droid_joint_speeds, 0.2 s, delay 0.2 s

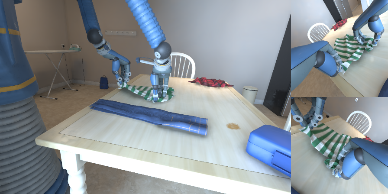R joints 105 6 -7 71 -102 37 58, 800 -280 28, 1 2 -100, 65 76 2, 50, tips 27 37 198, 37 112 200, 7 113 199, -22 113 194. L joints 110 -11 42 97 64 58 -47, 654 -82 85, 6 1 -100, -98 -20 -6, 0, tips 30 -70 194, 37 -95 200, 8 -94 199, -22 -89 194. Torso joints 302. Camera 257 -1018 325, 50 80 -32, 85 -52 5

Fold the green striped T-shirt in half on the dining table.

[0.01, 0.02, 0.02, 0.02, 0.03, -0.02, -0.01, 0.91, 0.014, 0.121, -0.032, -0.005, -0.067, -0.016, 0.000, -0.038, -0.011, 0.000, -0.005, 0.000, 0.00, 0.00, 0.00, 0.00, 0.00, 0.00, 0.00, 1.00, 0.000, 0.000, 0.000, 0.000, 0.000, 0.000, 0.000, 0.000, 0.000, 0.000, 0.000, 0.000, 0.000]
